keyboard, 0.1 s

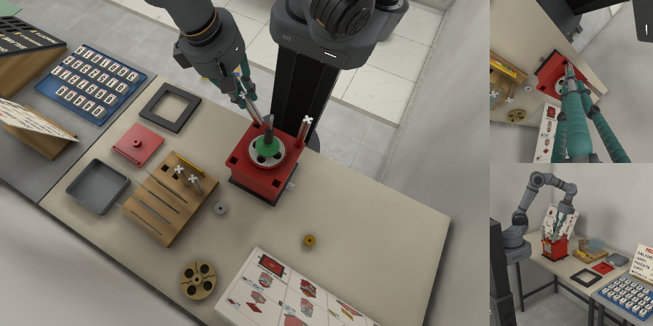R -4 482 383, 32 94 8, 47 -23 85, 20. Base. Camera 754, -1 91 41, 100 1 0

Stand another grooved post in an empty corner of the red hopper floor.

> f3 x20
